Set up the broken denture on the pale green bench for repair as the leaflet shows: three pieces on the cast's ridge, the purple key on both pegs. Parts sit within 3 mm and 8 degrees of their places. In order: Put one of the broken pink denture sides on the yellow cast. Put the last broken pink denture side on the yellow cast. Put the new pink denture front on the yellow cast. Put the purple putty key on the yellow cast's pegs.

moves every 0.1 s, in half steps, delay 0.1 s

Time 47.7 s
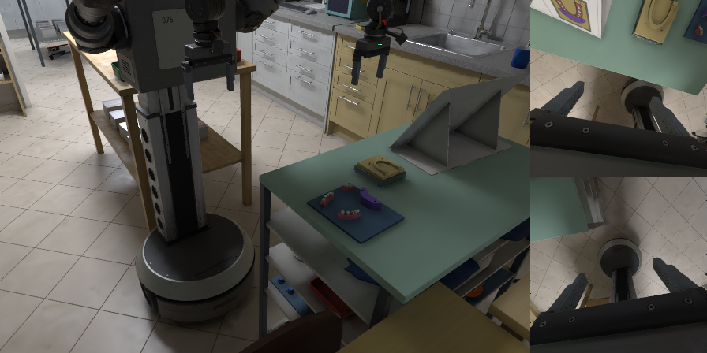C533 R462592492500600500420500440110e418517450 L580598544500600500420500440110e558504599

hold
B500500497
B500500490
B500500481
B500500471
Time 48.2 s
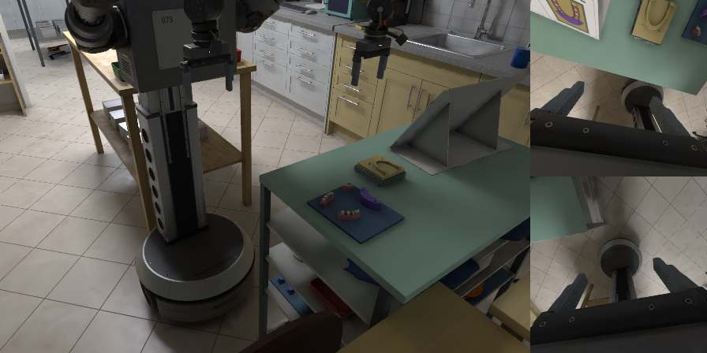C533 R461592491500600500419500441110e417517450 L579599541500600500419500441110e559504597

R497500497 L497498497 B500500461
B500500453
L497500497 B500500445
B500500439
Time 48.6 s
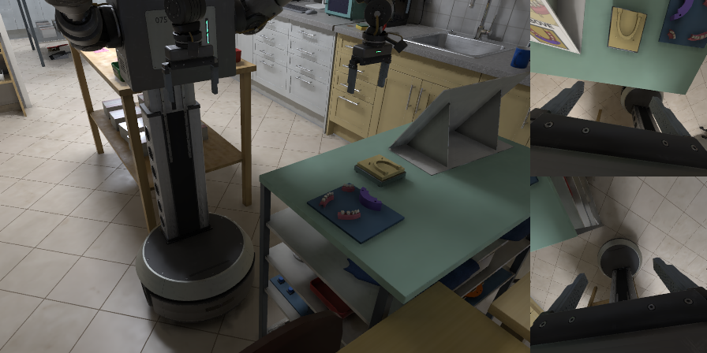C533 R449592486500600500412500452110e402517451 L573598521500600500412500452110e560504581

R498500500 B500500434
B500500428
R496500501 L498498499 B500500425
B500500422
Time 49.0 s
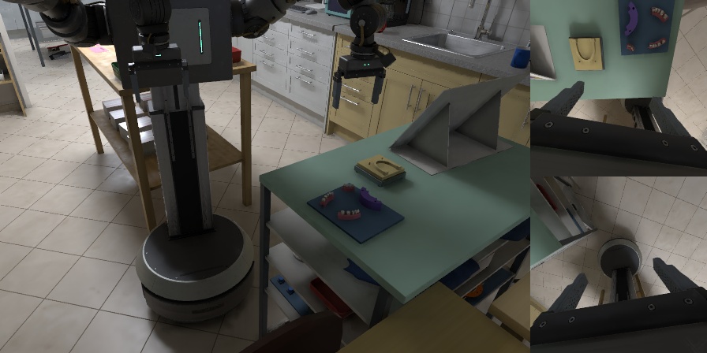C533 R430592482500600500404500471110e377517457 L558599490500600500404500471110e558504553

B500500420
B500500420
B500500421
B500500424
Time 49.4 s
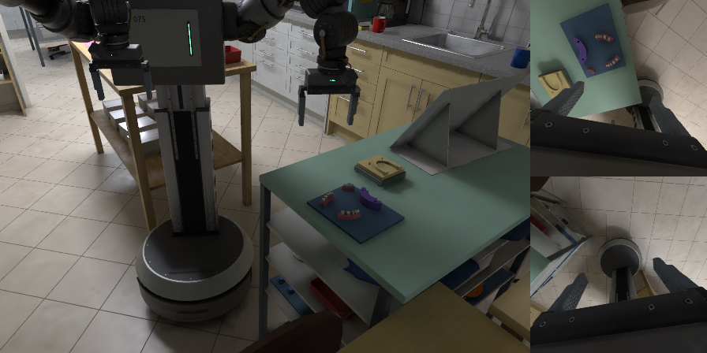C533 R406592482500600500400500495110e349517471 L532598459500600500400500495110e547504520

B500500427
B500500432
B500500438
L502500501 B500500444
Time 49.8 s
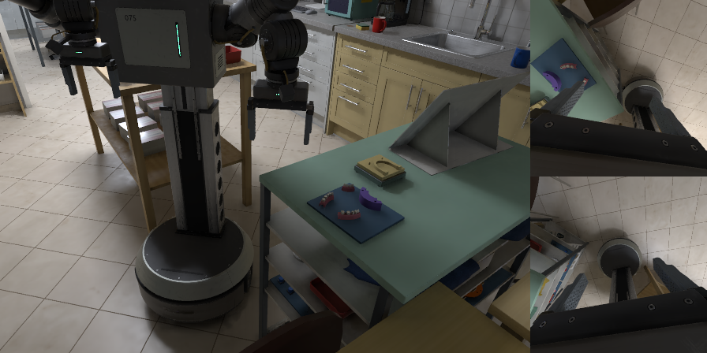C533 R385592488500600500401500517110e327517489 L503598437500600500401500517110e531504493

B500500451
R502500500 B500500460
L502500501 B500500468
B500500478
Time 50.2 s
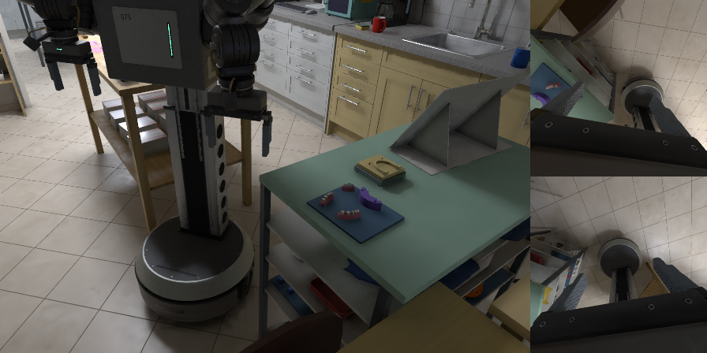C533 R373592493500600500405500531110e314517505 L483598427500600500405500531110e517504477

L504500501 B500500488
R504498499
hold
hold
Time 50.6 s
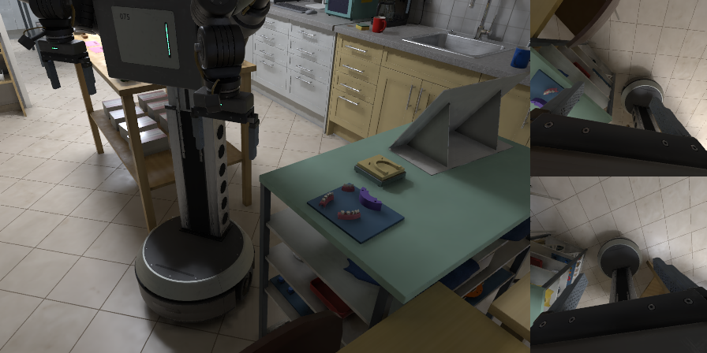C533 R370592495500600500406500534110e311517509 L478598425500600500406500534110e512504473

hold
hold
L514500505500506500460e517508502
L533500508500514500460e535516508
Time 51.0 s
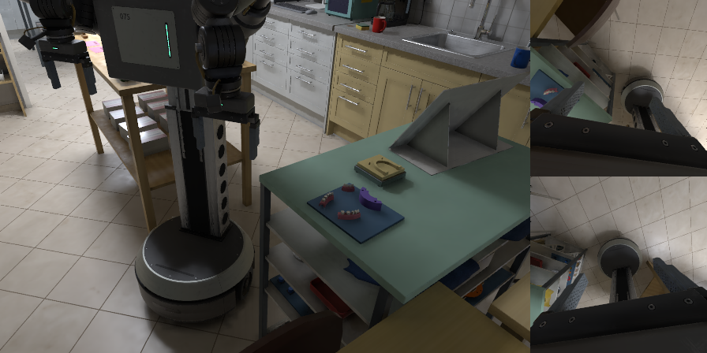C533 R370592495500600500406500534110e312517509 L478598425500600500406500534110e512504473

L564500515500528500460e553514524
L590502520500540500460
L603512525500544500460
L606528527500546500460
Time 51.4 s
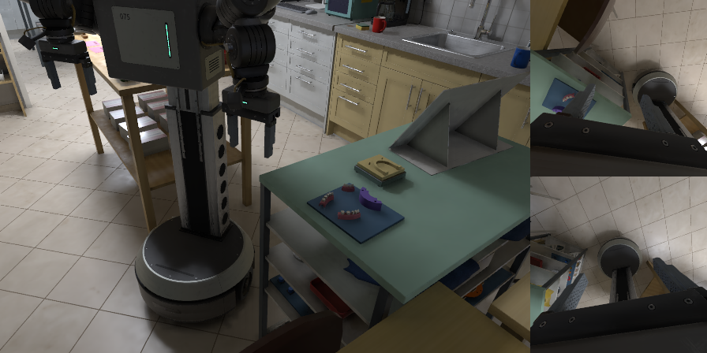C533 R371592495500600500406500534110e312517509 L494599428500600500416500555069e523507478

L606554527500548500500
L608580526500548498500
L609594524500546498500
L612598525500548498500
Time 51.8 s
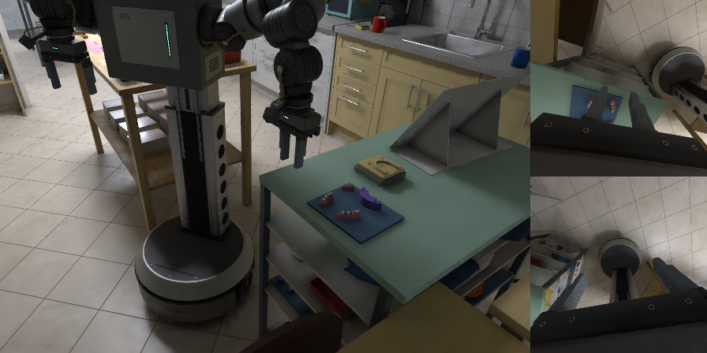C533 R370592495500600500406500534110e311517509 L517612434499600500440500580036e538515486

L608598526500548498500
L608596526500546498500
L606596527500546498500
L601590524500544498500
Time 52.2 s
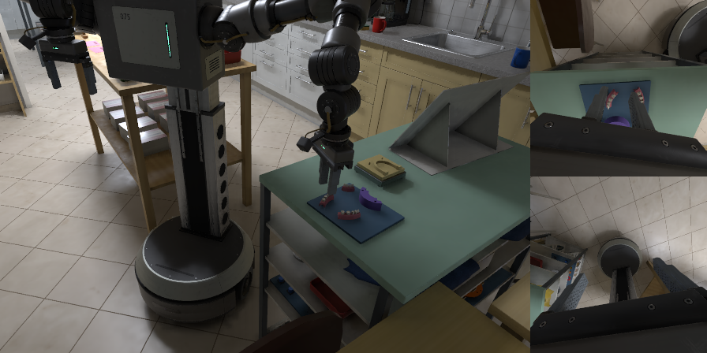C533 R370592495500600500406500534110e312517509 L540633440499600500472500596036e550529491

L574566516500532498500
L546540509500520498500
L520516505498510499500
hold
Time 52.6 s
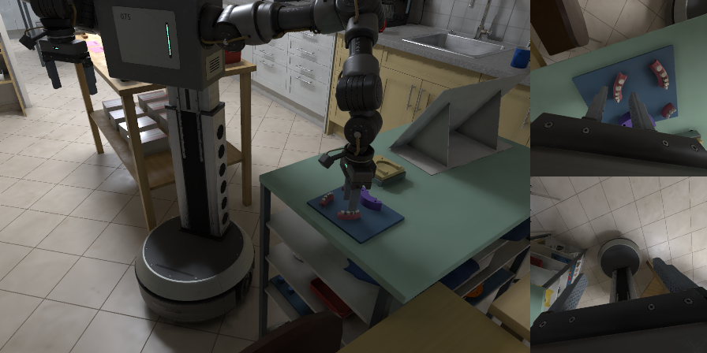C533 R371592495500600500406500534110e312517509 L554646443500600501493499600036e554538493

hold
hold
L501500498
hold
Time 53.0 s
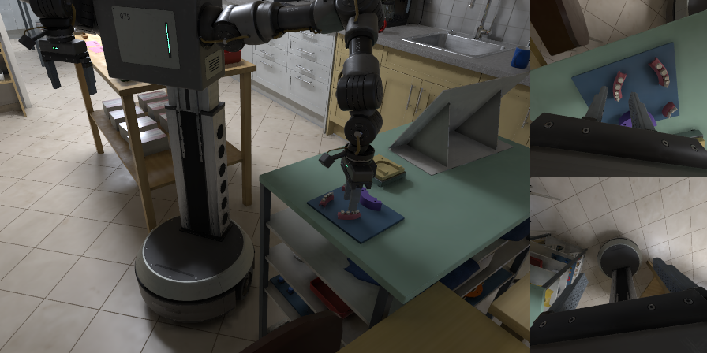C533 R370592495500600500406500534110e312517509 L554646443500600500493500600036e555538494

L500510500
L502528500500498500500
L502540500
L502540500500498500500
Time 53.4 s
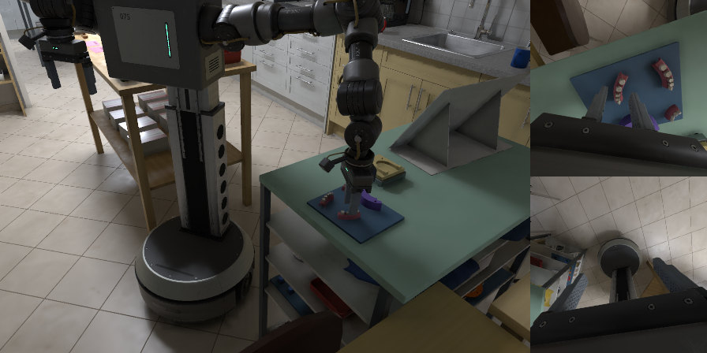C533 R370592495500600500406500534110e312517509 L554650443500600500493500600036e555540493

L502530500500498500500
L500518500
L498508500
hold
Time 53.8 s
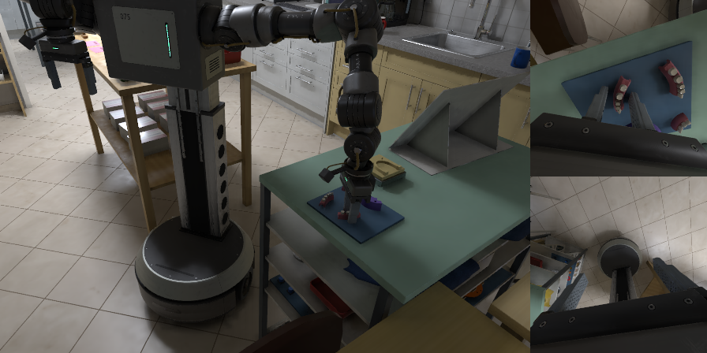C533 R371592495500600500406500534110e312517509 L555656443500600500492500600036e554545491

L500502500
L500500500500500500478
L500500500
hold
